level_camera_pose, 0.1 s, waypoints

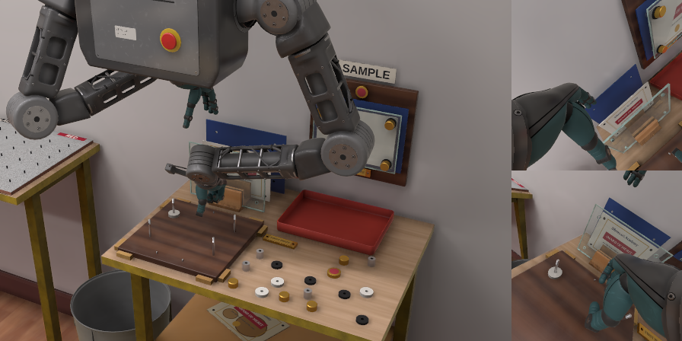R -118 953 1559, -10 99 4, 28 -1 96, 25, tips 16 19 106, 17 74 107, 6 44 74, -10 40 66. L -138 766 1724, -1 100 0, -57 -1 -82, 96, tips 15 12 123, 21 -106 124, 4 -106 125, -13 -107 122. Base. Camera 1025, 1 47 88, 100 -1 0
R471738640490599504528499596025t500500500i500500500m500500500r500500500 L466691681499600500443499418096t500500500i500500500m500500500r500500500 B500500500

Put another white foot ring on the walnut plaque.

R488738630492600503536500593025i499500500 B500500501
